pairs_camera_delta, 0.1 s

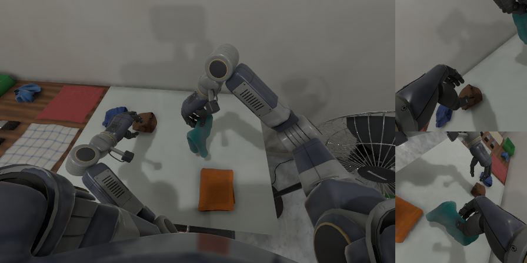R 6 -26 530, 28 54 79, -96 8 28, 5, tips 16 40 123, 21 60 126, 3 59 126, -13 53 121, -28 54 109. L -246 -18 600, 11 6 99, -20 98 -4, 36, tips 15 -21 124, 21 -72 126, 4 -72 125, -12 -73 122, -27 -75 110. Base. Head 5 57. Camera 1432, 0 -54 -84

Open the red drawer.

R: position x=+0 y=+0 z=+0 grip=-5 thumb thumb_x=+2 thumb_y=+21 thumb_z=-9 index index_x=-1 index_y=-16 index_z=-6 middle middle_x=+1 middle_y=-8 middle_z=-3 ring ring_x=+0 ring_y=+0 ring_z=+0 little little_x=+0 little_y=+0 little_z=+0 | L: position x=+0 y=+0 z=+0 grip=-1 thumb thumb_x=+0 thumb_y=+0 thumb_z=+0 index index_x=+0 index_y=+0 index_z=+0 middle middle_x=+0 middle_y=+0 middle_z=+0 ring ring_x=+0 ring_y=+0 ring_z=+0 little little_x=+0 little_y=+0 little_z=+0 | base forward=+0 left=+0 turn_left=+0.0
